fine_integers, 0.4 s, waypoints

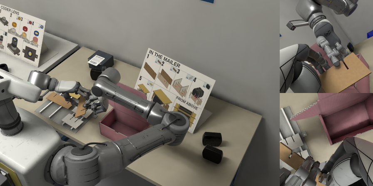R 464 92 207, -42 76 -50, 29 -42 -86, 0, tips 17 41 134, 18 56 136, 7 47 79, -11 43 70. L 484 135 199, 25 -44 -86, -43 75 -51, 56, tips 12 -12 134, 26 -85 136, 7 -85 135, -11 -44 63. Base. Camera -267 -675 1257, 61 40 -68, 53 -85 -1
46388,9181,20739,-20289,-5779,2749,0,1699,4122,13430,1789,5644,13593,692,4688,7939,-1068,4344,7028,48372,13522,19907,-7508,28081,-7614,5629,1231,-1212,13361,2597,-8454,13584,703,-8468,13523,-1080,-4437,6317,0,0,0

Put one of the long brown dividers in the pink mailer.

46375,9167,20768,-20287,-5780,2747,0,1798,5217,13027,1994,4439,13111,693,4693,7342,-1067,4346,6503,48371,13509,19908,-7508,28080,-7614,5411,1233,-1271,13360,2597,-8461,13585,703,-8478,13519,-1080,-4537,6317,-2,0,0
